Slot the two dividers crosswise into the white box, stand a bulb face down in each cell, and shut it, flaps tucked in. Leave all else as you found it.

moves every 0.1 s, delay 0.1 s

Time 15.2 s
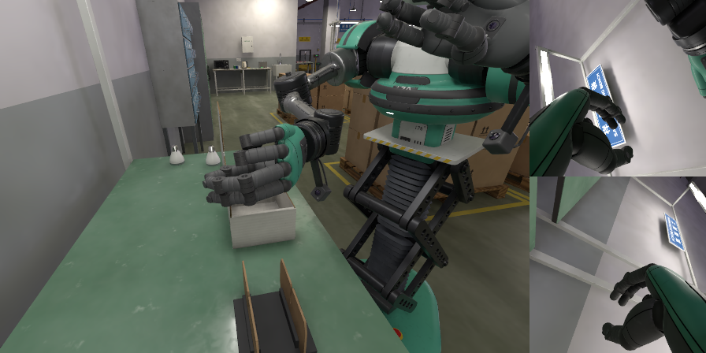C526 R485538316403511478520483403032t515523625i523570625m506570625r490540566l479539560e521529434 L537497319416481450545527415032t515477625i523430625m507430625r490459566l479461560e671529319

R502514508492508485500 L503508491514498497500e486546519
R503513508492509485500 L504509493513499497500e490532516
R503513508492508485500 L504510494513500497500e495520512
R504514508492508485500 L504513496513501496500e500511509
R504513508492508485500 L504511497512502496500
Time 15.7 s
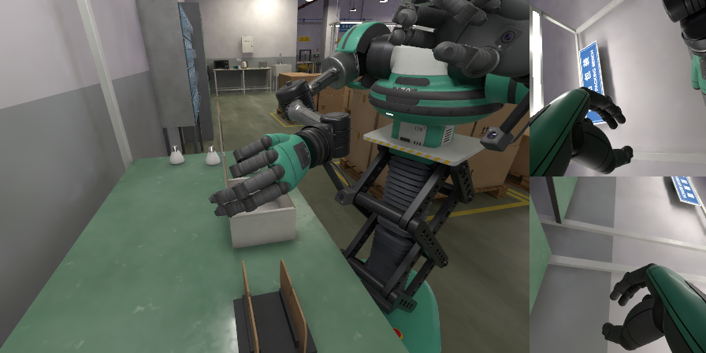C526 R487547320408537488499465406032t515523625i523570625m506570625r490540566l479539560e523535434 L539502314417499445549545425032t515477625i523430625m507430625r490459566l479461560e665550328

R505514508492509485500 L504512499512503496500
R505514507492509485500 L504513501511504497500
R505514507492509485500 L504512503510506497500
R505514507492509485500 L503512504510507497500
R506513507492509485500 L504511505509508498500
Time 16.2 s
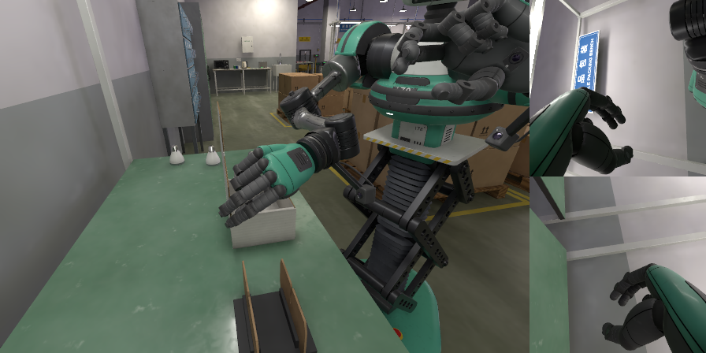C526 R490555324420560494473455415032t515523625i523570625m506570625r490540566l479539560e527541434 L541510314414516452548556433032t515477625i523430625m507430625r490459566l479461560e669549329

R506513506492509485500 L504511506509509499500
R506513506492509485500 L504510506508510500500
R506513505492509486500e502503500 L505510507507511501500
R507513504492508486500e498498500 L505509507506512502500
R507511504492509485500e497497500 L505508506505513504500
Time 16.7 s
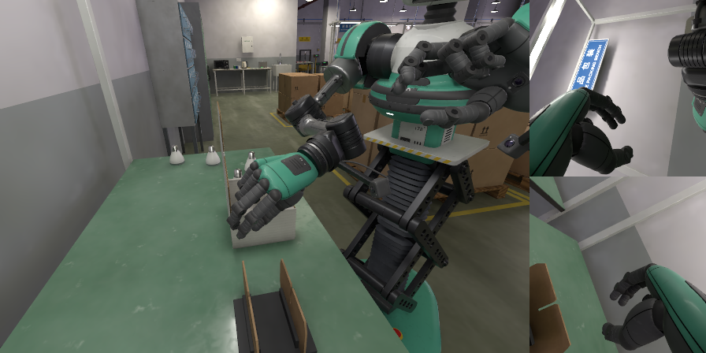C526 R494564327439579494447454429032t515523625i523570625m506570625r490540566l479539560e530545434 L543516318407523471537566435032t515477625i523430625m507430625r490459566l479461560e666559336

R507512504492509485500e498498500 L506509505505513505500
R507512503492509485500e501501500 L507510505504513506500
R507511502492509485500e500499500 L507510503503513508500
R508510502492508486500e500499500 L506510502503512509500
R505506501495505491500e500500501 L503507501502508506500
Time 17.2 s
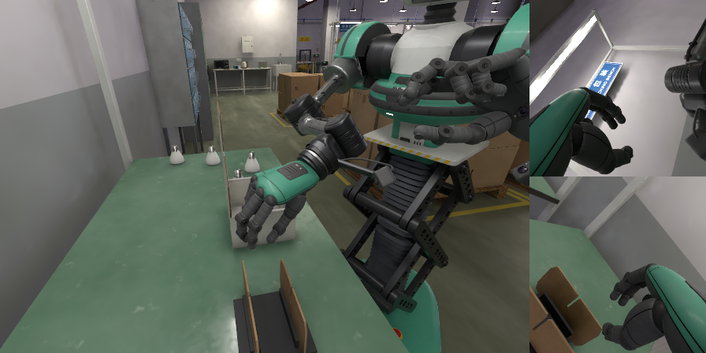C526 R498571329461592489425462446032t515523625i523570625m506570625r490540566l479539560e530544434 L547521322401514496513574434032t515477625i523430625m507430625r490459566l479461560e657569345

hold
hold
hold
hold
hold
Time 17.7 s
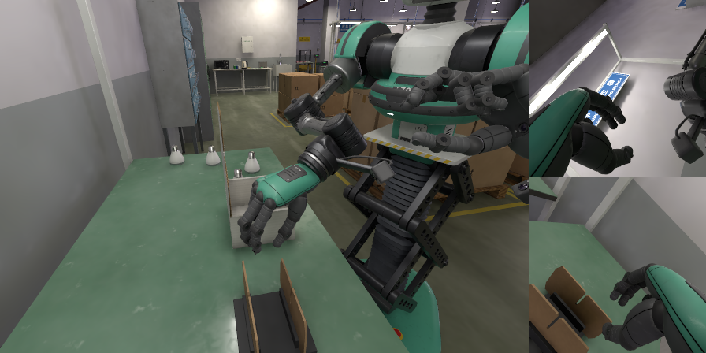C526 R500572329468594486420466451032t515523625i523570625m506570625r490540566l479539560e530544434 L547522322400509503505576435032t515477625i523430625m507430625r490459566l479461560e654571347

R503504500497504494500 L503507499501505505500
R506509500493507488500e499500500 L506515498502510511500
R508511499492508485500e499500501 L506520498503512514500
R507509499492509485500e501503501 L505522497503512515500
R508509498492509485500e501501500 L504527497502511516500
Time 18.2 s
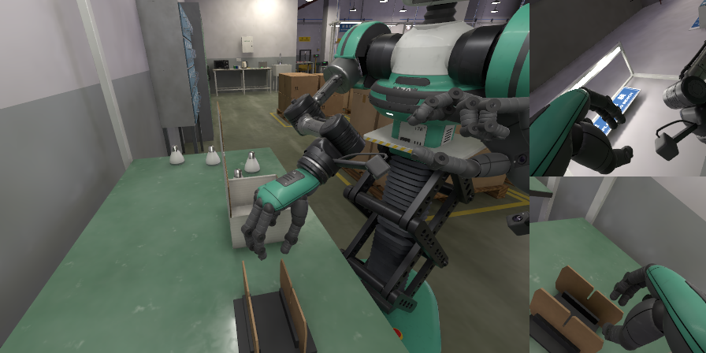C526 R503576328483596479411476462032t515523625i523570625m506570625r490540566l479539560e530545434 L550528322402493517484577438032t515477625i523430625m507430625r490459566l479461560e648574351

R508508497492508485500e500500501 L503532497502510516500
R507506497492508486500e501502501 L502534498502508516500e468504508
R507506497493507487500e501502501 L501535500502507514500e467503508
R505504497494505490500e499500501 L500529502502506511500e476500503
R503502498496504493500e498498501 L500521502501505508500
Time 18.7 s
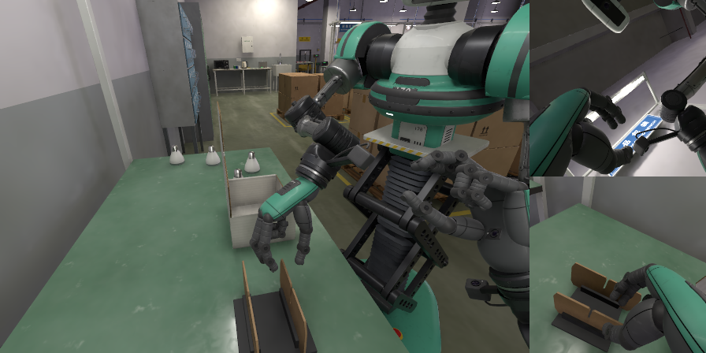C526 R508580326504594466403496478032t515523625i523570625m506570625r490540566l479539560e530546434 L552544321412464531453570446032t515477625i523430625m507430625r490459566l479461560e633577355

R502501499498502496500 L500511501
L500503500
hold
hold
R500504500t500507499i500496500m500496500
R499508499
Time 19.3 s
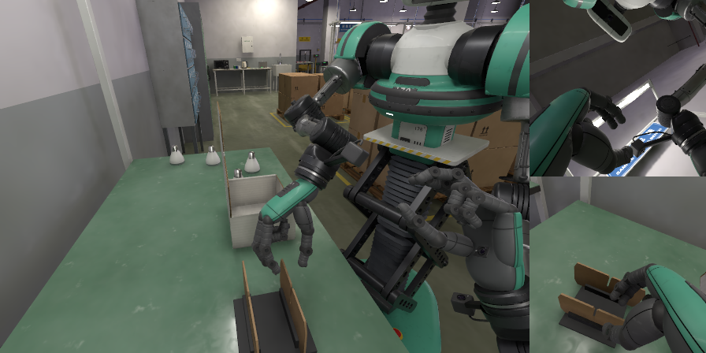C526 R508580326508593463402500480032t515523625i523570625m506570625r490540566l479539560e530546434 L552548322415459533448568448032t515477625i523430625m507430625r490459566l479461560e629576354

R500511499i500496500m500496500
R500512500t500504500i500496500m500496500
R501513500i500496500m500496500e501501501
R501512500t500503500i500496500m500496500e499498500
R500509500t500504500i500496500m500496500e498497500
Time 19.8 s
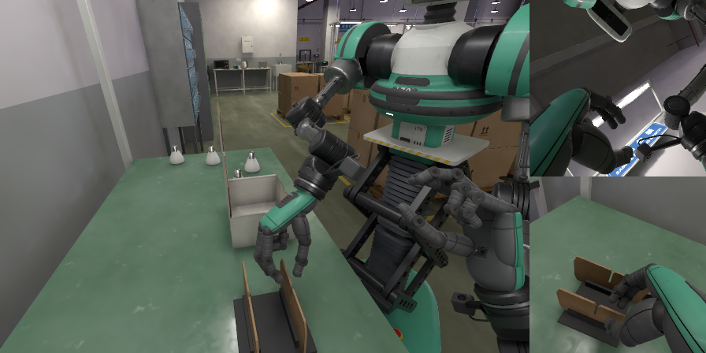C526 R508586325507593464402500480018t515531624i523564625m506564625r490540566l479539560e531547434 L552548322415460533448568448032t515477625i523430625m507430625r490459566l479461560e629576354

R500507500t500504500i500496500m500496500e497498500
R500504500t500504500i500496500m500496500e498499500
Rt500504500i500495500m500496500e499499500
Rt500504500i500495500m500496500
Rt500504500i500495500m500496500
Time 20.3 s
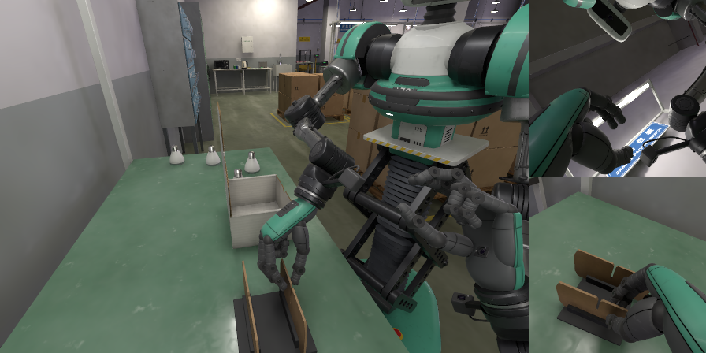C526 R508590325507593464402500480006t515536624i523558625m506558625r490540566l479539560e530546434 L552548322415460533448568448032t515477625i523430625m507430625r490459566l479461560e629576354

Rt500504500i500495500m500495500
R500498500t500499500m500495500
R500490500t500505498i499497499m500498499r500500499l500500499
R500482500500500499500t501516494i498494497m500495496r500500497l500500498
R500478500499500498500t503526489i498491495m499492494l501500497 L500500500
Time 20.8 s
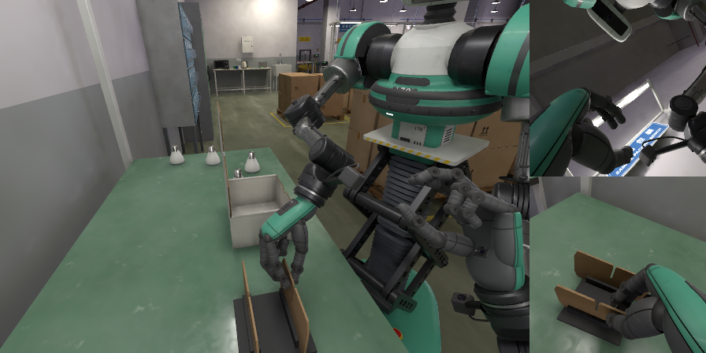C526 R508588325507593464402500480001t515537625i524553626m506553626r490540566l479539560e530545434 L552548322415460533448568448032t515477625i523430625m507430625r490459566l479461560e629576354

R500479500498500497500t503526489i498489495m499490495r500500497 L499500499
R500483500496501494500i497488495m499489495r500500497l501501497 L497500497501499500500
R500488498494501490500t503523490r500500497 L496501495501499499500
R500491497491501487500m500489494r500500497l500500498 L495501494500499499500
R501490497490501485500i497487494r500500497l500500498 L494501493500498498500
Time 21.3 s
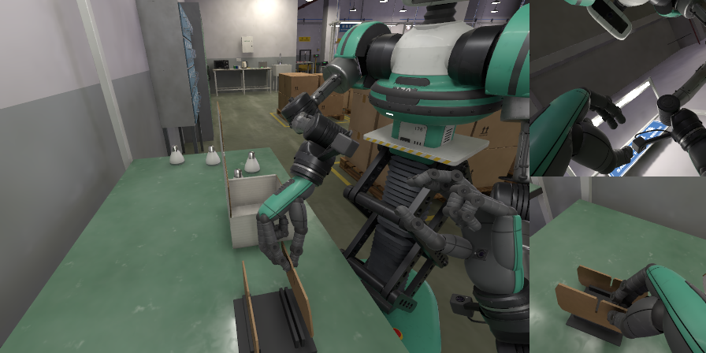C526 R509578324516589458402508481000t515541624i523554625m505553625r490540562l479540556e528544435 L551549320414460532449569448032t515477625i523430625m507430625r490459566l479461560e628576354

R501489497490500484500 L493502493500498498500
R501488497489500484500r500501497l500501498 L494502493500498499500
R501489497489501484500e498504508 L494501493500498499500
R501490497490501484500 L494501493500498498500
R501489497490501484500r500501499l500501498 L493501493
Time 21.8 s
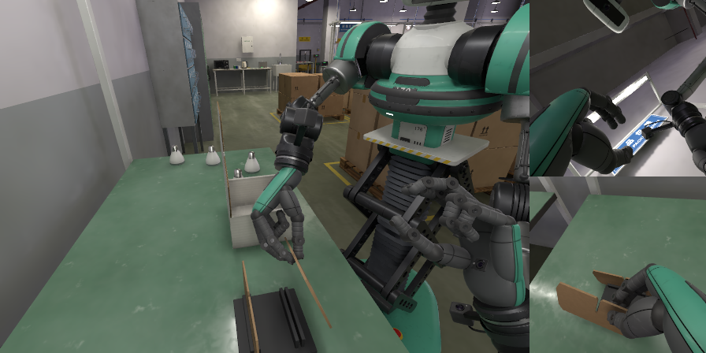C526 R510572322539571442408532478000t515541624i522554625m507553625r490541558l479541553e527547440 L547550316412462529452570447032t515477625i523430625m507430625r490459566l479461560e626574351

R502491497490501483500 L494502493500499498500
R501490496489501484500 L494502493500498498500
R502490496489501484500r499501499 L494501492
R502490496489501484500 L494501492500498499500
R502490496490501484500 L493502493500498498500
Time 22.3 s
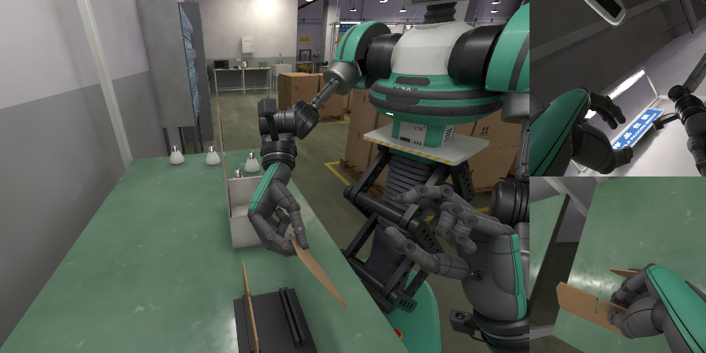C526 R512566319556544430421553471000t515541624i522554625m507553625r490542556l478542551e529551442 L544551312411464527455571446032t515477625i523430625m507430625r490459566l479461560e623572348

R502490497490501484500 L493502493501498498500
R503491497489501484500 L494502493
R503491496489500484500 L494501493500498499500
R503490495490500484500 L494501493500498498500
R503490495490501484500 L494502493500498498500
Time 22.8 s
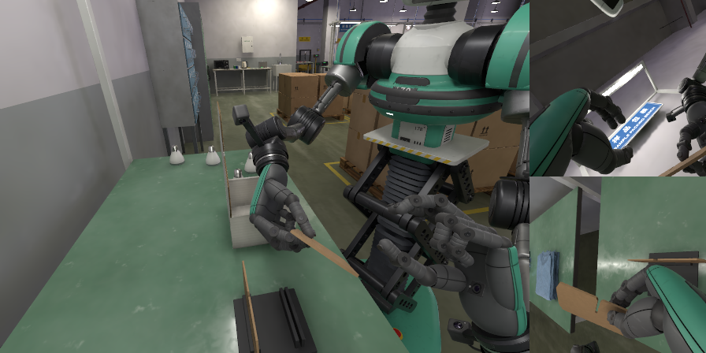C526 R513559317563512424439568459000t515541624i522554625m507553625r490542556l478542551e533555441 L540552308409466524459573445032t515477625i523430625m507430625r490459566l479461560e620570345

R504491496490501484500e505505500 L494501493500498498500
R504491496490501485500e501503502 L494501493
R503491496490501486500e501502501 L494501494500499499500
R503493497492501489500e502501500 L495501495500499499500
R502495498495500492500e501501500 L497501496500499499500
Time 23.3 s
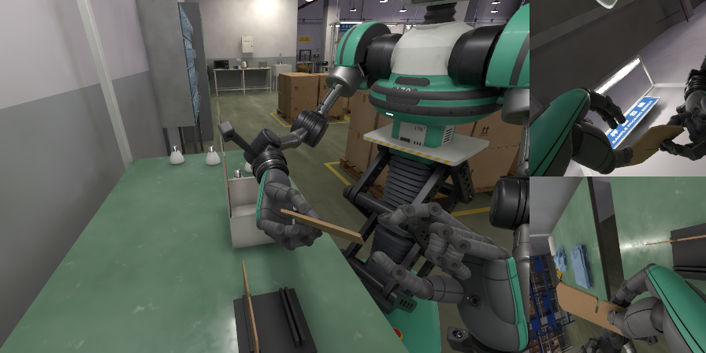C526 R515553314561479424458574447000t515541624i522554625m507553625r490542556l478542551e535557441 L536553305407469521462574444032t515477625i523430625m507430625r490459566l479461560e617568343

Re501500500
hold
Rt502522490i499487495m498489494r500501500
hold
L500500501500499500500t500496500i500503500m500503500
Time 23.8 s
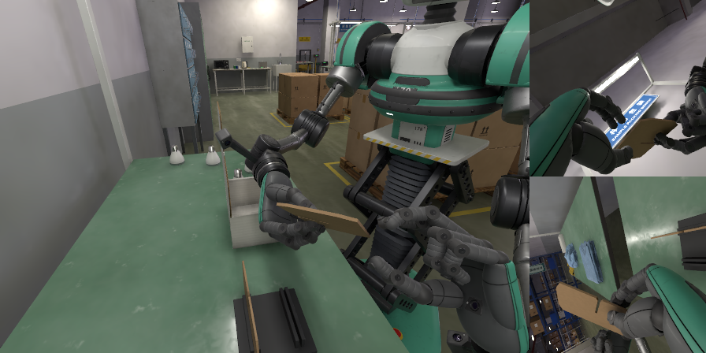C526 R515551314559472425464574444000t515541624i523554625m506553625r490542556l478542551e536557441 L536553303407470521463574444032t515477625i523430625m507430625r490459566l479461560e617567342

Ri497489495 L498499503499497498500t500494500i500505500m500505500
L497497506498495497500t500494500i500505500
L496496507498495497500t500495500i500505500m500505500
L493496507499496498500t500495500i500505500m500505500
L488496505499497499500t500495500i500505500m500505500
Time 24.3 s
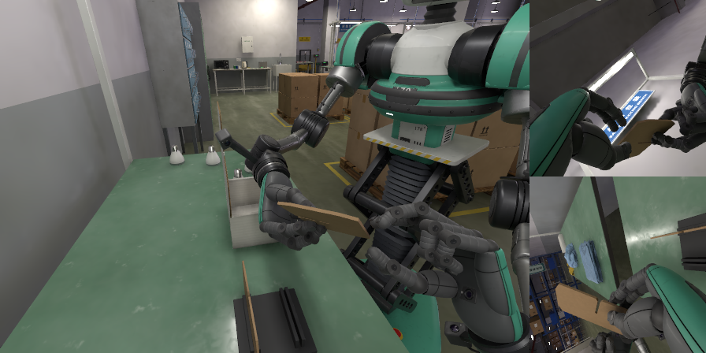C526 R515551314559472425464574444000t515541624i524553625m504553625r490543556l478542551e536557441 L534553305405474516470574440020t515470625i523435625m507435625r490459566l479461560e620570345

L485496504t500495500i500505500m500505500e496498499
L486496502t500495500i500505500m500505500
L489496501t500495500i500506500m500505500
Lt500495500i500506500m500505500
Lt500495500i500506500m500505500
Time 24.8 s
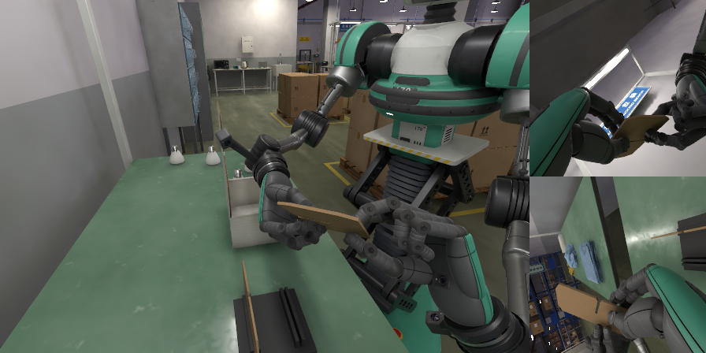C526 R515551314559472425464574444000t515541624i524553625m504553625r490543556l478542551e536557441 L527551307404474513472574439005t515463625i524443626m507443625r490459566l479461560e617569345

L500500501t500498500m500503500
Lt501487495i499505497m499504497r500500499l500500499
R501499500t501517493i498491496m501492495 Lt502476490i497510495m499509495r500500497l500500497
R502499499t500506498i499497499m500497499 L500499499t504469484i496513493m499512492l501500497
R502499498t500499500i500501500m500501500 L501499498t504471486r500500497
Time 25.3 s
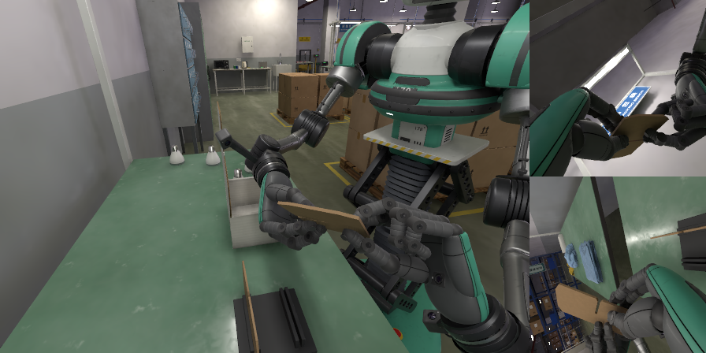C526 R515551314559472425464574444000t515541624i524554625m505553625r490543556l478542551e536557441 L527551307404475513472574439000t515459624i524446625m506446625r490460565l479461559e617569346

R502499498t500499500i500501500m499501500 L502499498i497515493m498513493r500500497l501499497
Rt500498500i500502500m499502500 L503498497
R497501505t500498500i500502500m499502500 L506497493500500499500r500500497
R491503513501500502500t500495500i500506500m500505500r500499501l500499501 L509495489m496513493r500500497l500500498
R491503516503499505500t500489500i500510500m501511500r500498504 L506497491499501497500
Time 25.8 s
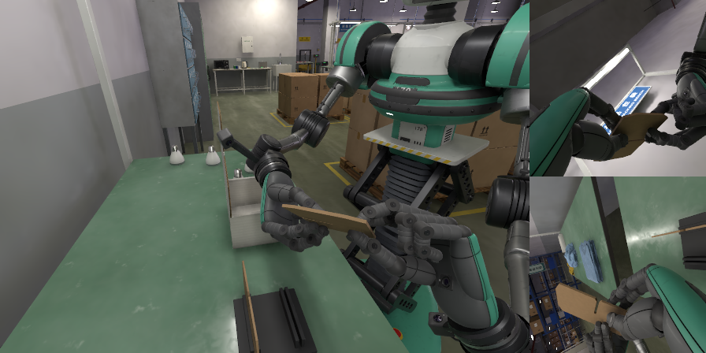C526 R516551314559472425464574444003t515538624i524557626m504556625r490543556l478542551e536557441 L529550305404475513472574439000t515459624i521447625m509447624r491460561l479460555e618569344

R494502515505497507500t500484500i500514500m502516500r500499504l501498505 L501499497497501495500r499499497l500500498
R496501517507495510500t500485500i500514500m502515500r500499507l501499504 L497501501496501493500
R497500521509495513500t500490500 L495503502495501492500
R497501526510495515500r500499505l500500502 L494503503494501491500r500499499l500499499
R497501529510494516500r500500502 L493502504494501490500
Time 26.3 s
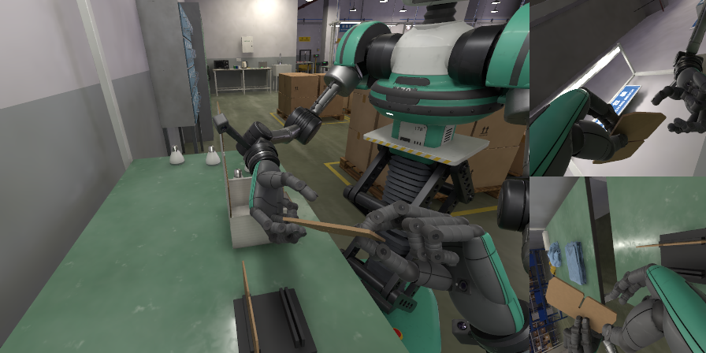C526 R512553323566489426455574449039t515520624i524574626m506574625r490541563l479540555e530556448 L529550303402485516478573435000t515459624i521446625m506447624r490459557l479460552e620567341

R497502532510493516500r500500502l500500502 L492503505494502489500
R497501534510494516500 L491503504494502489500r500499499l500499499
R497502537509494515500l500500502 L491503504493502490500
R497502539509493515500e485490530 L490504505493501490500
R496502541509493516500 L489504506494501489500
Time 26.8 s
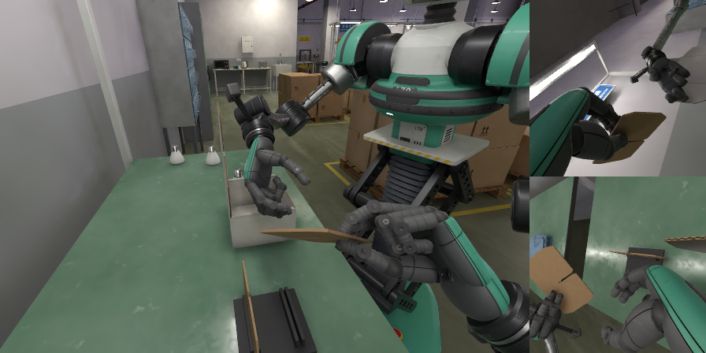C526 R511556341571523434439567457042t515518624i524575626m506575625r490540566l478540558e522553462 L524553306402506520490568427000t515459624i521446625m506447624r490458556l478458551e621565337

R496502543509494516500l501500501 L489503505494501489500
R496503545509494516500 L489503505493502489500
R496503547510493516500 L488504506493502489500
R495503549510493516500 L487504505493501489500
R493503549509493516500 L487504506493501489500e497489490
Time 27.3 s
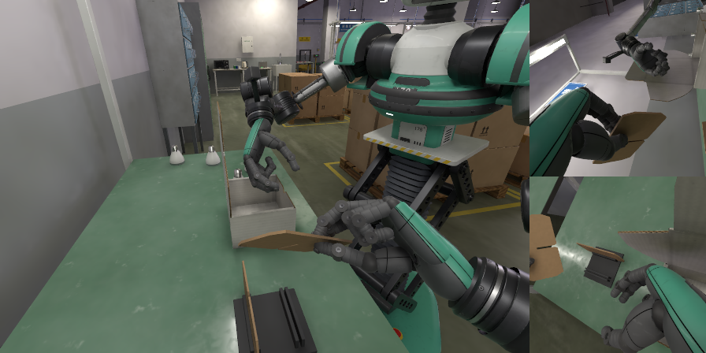C526 R509559365566554448425554461042t515518624i524575626m506575625r490540566l479539559e517547480 L518556309406528520500559419000t515459624i521446625m506447624r490458556l478458551e620562333

R492504550509493515500 L487504506493502488500
R492503551509494515500 L487504505493502488500
R491503551509494516500 L487504506493502488500
R489503551509493516500 L486503506493501488500t503472486
R487503550509493516500 L486504506493501488500
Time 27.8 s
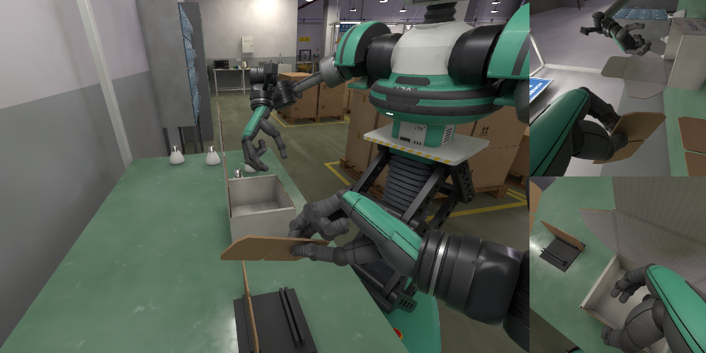C526 R504562393551579466416537460042t515518624i524575626m506575625r490540566l479539559e518539501 L511560312416550518509547412000t515459624i521446625m506447624r490458556l478458551e617555329

R485503550509494516500 L487504506493502488500
R483502549509494515500 L487504506493502488500
R482502548509494515500 L487504505493501488500
R480502546509494516500 L487503505492501488500
R477501545509494516500 L487503504492502488500
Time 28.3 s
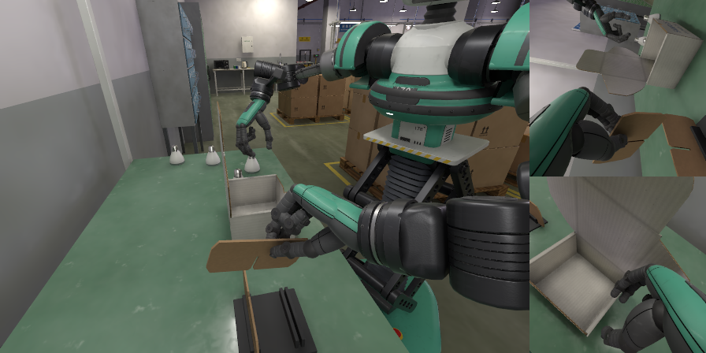C526 R495564421528595484413518455042t515518624i524575626m506575625r490540566l479539559e525524522 L504563314430570512516532407000t514458624i521446625m506447624r490458556l478458551e608548326

R475501541509494515500 L488503504493502488500
R475501536509494513500 L490503503494501489500
R479500527507496510500 L492502502495501491500
R485500518504497508500 L495501501496501494500
R492500509
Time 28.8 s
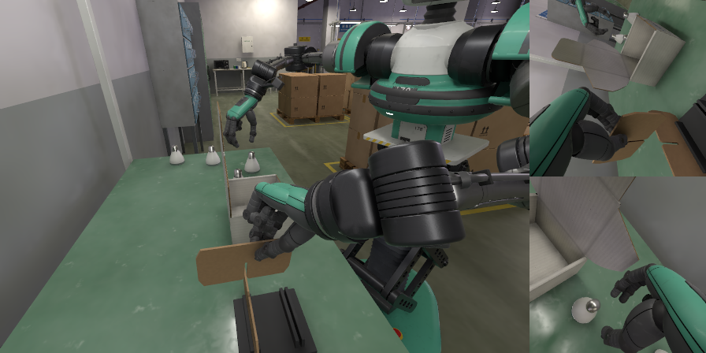C526 R481565442503600501415503448042t515518624i524575626m506575625r490540566l479539559e534508533 L499565316446584505518517403000t514458624i521446625m506447624r490458556l478458551e598539326

R498499502501500501500 L500500500499500499500
hold
hold
R500500500 L500501501498501499500
L500503501496501498500
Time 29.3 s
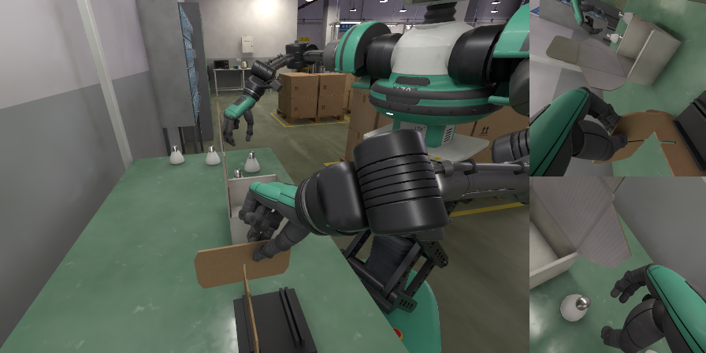C526 R479565444500600503415502447042t515518624i524575626m506575625r490540566l479539559e535506533 L498566316448586503518514403000t514458624i521446625m506447624r490458556l478458551e597537327

L500504501494501498500
L501504501494501497500
L501505501494502497500
L500505501495502498500
L500511501497501498500
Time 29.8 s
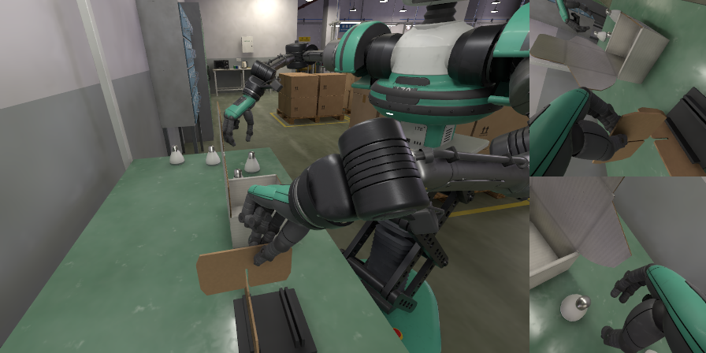C526 R479565444500600503415501447042t515518624i524575626m506575625r490540566l479539559e535506533 L499568316452588496516504401000t514458624i521446625m506447624r490458556l478458551e596537327

L500517501498500499500
L500521501
L501522500
L501523500
L500523500
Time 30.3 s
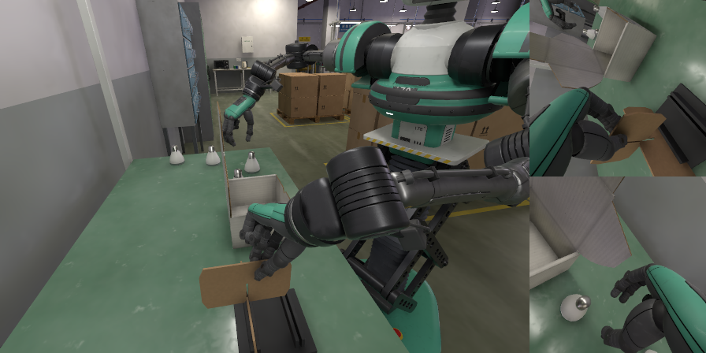C526 R479565445500600503415501447042t515518624i524575626m506575625r490540566l479539559e535506533 L499577317453588493515500401000t514458624i521446625m506447624r490458556l478458551e596539328

L500522500
L501519499
L501517499
hold
hold
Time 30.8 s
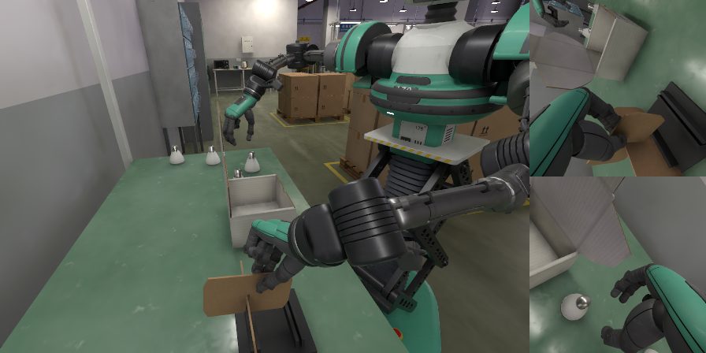C526 R480565445499600503415501447042t515518624i524575626m506575625r490540566l479539559e535506533 L499583317452587493515500401000t513459624i521446625m506447624r490458556l478458551e596541330

hold
L498509498
L498503498501500497500
L497498498501500495500
L497494499502500493500
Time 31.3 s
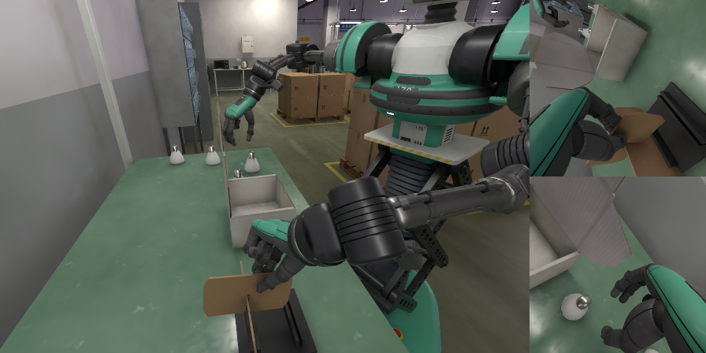C526 R480565445500600503415501447042t515518624i524575626m506575625r490540566l479539559e535506533 L499582317453588493515500401000t514459624i521446625m506447624r490458556l478458551e596541329

L498491501502500492500
L499490501502500492500
L500493501
L500497500500500498500
hold
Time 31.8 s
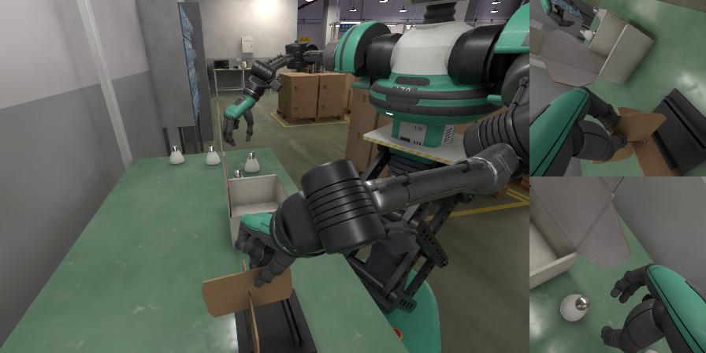C526 R479565445500600503415501447042t515518624i524575626m506575625r490540566l479539559e535506533 L498579317464593496515502401000t514459624i521446625m506447624r490458556l478458551e589533331

hold
hold
L501501501499500504500
L502501501498500508500
L503501500499499508500
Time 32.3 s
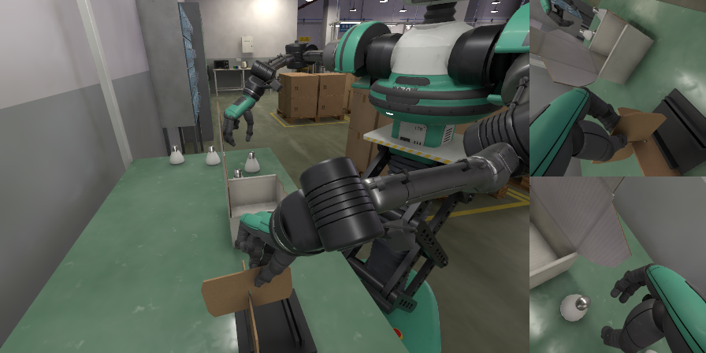C526 R479565445500600503415502447042t515518624i524575626m506575625r490540566l479539559e535506533 L498579317462593495515501401000t514459624i521446625m506447624r490458556l478458551e590534331

L502501500499499506500
L501502501
L500503501
L500505500
L500507500
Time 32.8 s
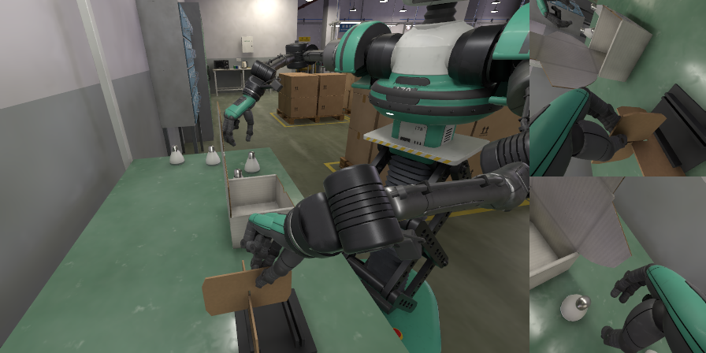C526 R479565444500600503415501447042t515518624i524575626m506575625r490540566l479539559e535506533 L499580317455589493515500401000t514459624i521446625m506447624r490458556l478458551e596540329

L500508500
L500509500
L500510500
L500510500
L500506500
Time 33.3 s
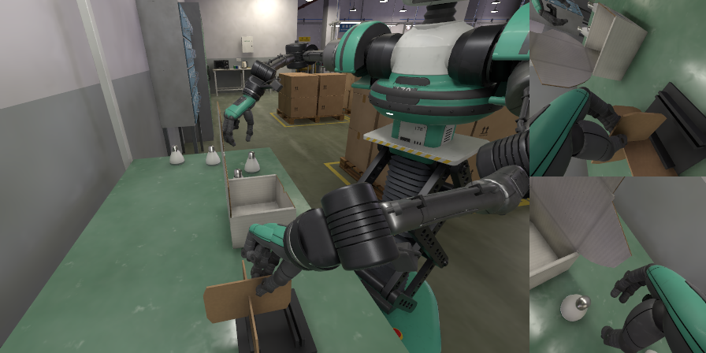C526 R479565444500600503415501447042t515518624i524575626m506575625r490540566l479539559e535506533 L499585317455589493515501401000t514459624i521446625m506447624r490458556l478458551e595541330

hold
hold
L501497500
L501494500m499514493
L500493500e502497496
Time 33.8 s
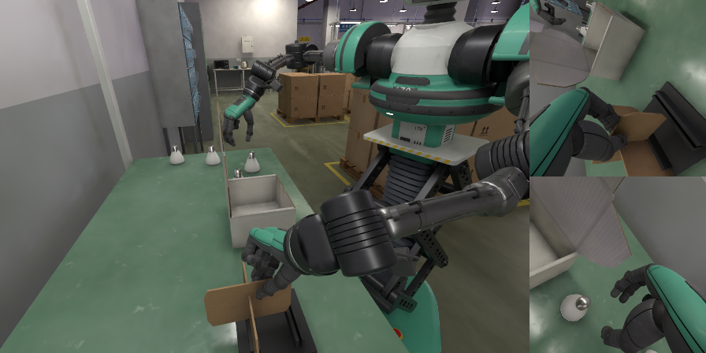C526 R479565444500600503415502447042t515518624i524575626m506575625r490540566l479539559e535506533 L499586317455589493515500401000t514459624i521446625m506447624r490458556l478458551e595541330

L500492500
L500495500
hold
hold
L500494500
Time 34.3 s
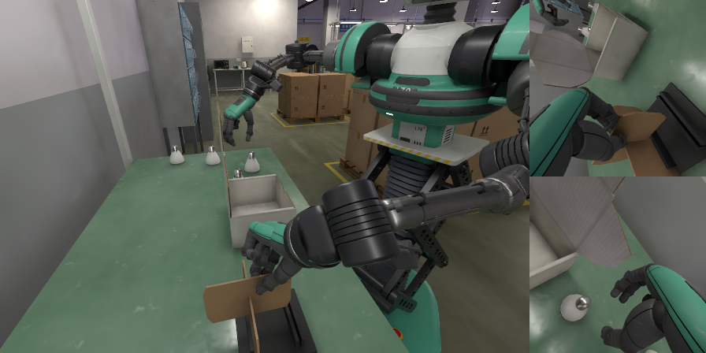C526 R479565444500600503415501447042t515518624i524575626m506575625r490540566l479539559e535506533 L499583317455589493515500401000t514459624i521446625m505447625r490458556l478458551e596541329

L500489500
L500483500
L500480500i499515494m500514492
L500478500
L500478501
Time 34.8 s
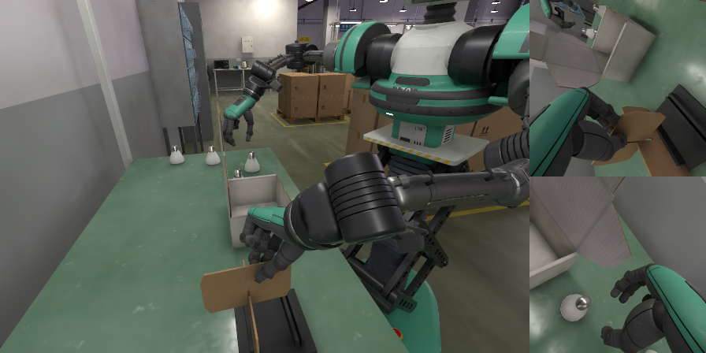C526 R479565444500600503415501447042t515518624i524575626m506575625r490540566l479539559e535506533 L499576317455589493515500401000t514459624i521446626m504447625r490458556l478458551e596539328

L500480501
L500484500
L500491500
Lt503472487m502514491
hold
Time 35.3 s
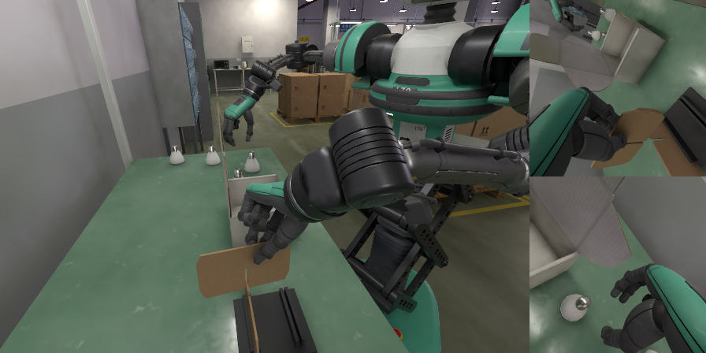C526 R479565444500600503415501447042t515518624i524575626m506575625r490540566l479539559e535506533 L498568317455589493515500401000t514459624i521446626m503448624r490458556l478458551e596536327

hold
L501501499501504499500
L501503498501508498500
L500503498500507498500
L500504499500504499500
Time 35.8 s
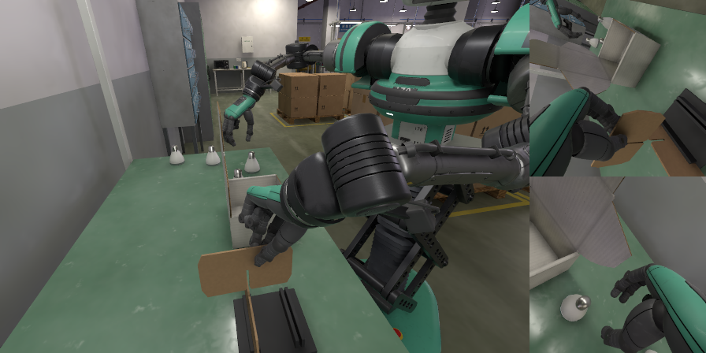C526 R479565444500600503415501447042t515518624i524575626m506575625r490540566l479539559e535506533 L499569317456590497508501400000t514459624i521446626m505448624r490458556l478458551e593534328

L500505500
L501506500
L501508500
L501509499
L500512500
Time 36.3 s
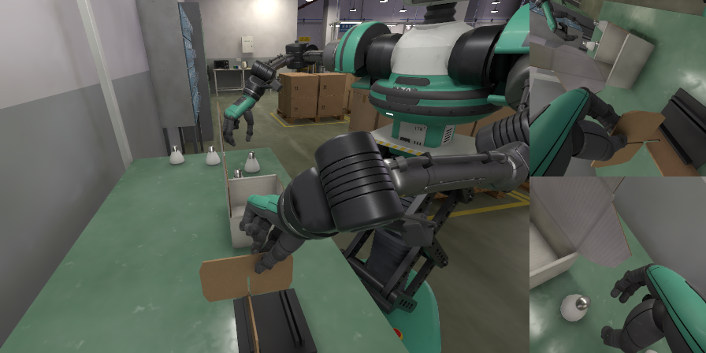C526 R479565444500600503415501447042t515518624i524575626m506575625r490540566l479539559e535506533 L499573317456590499506501400000t514459624i521446626m505448624r490458556l478458551e591533329

L500515500
L500517500
L500516500t502472486m500514492
L500515500
L500512500
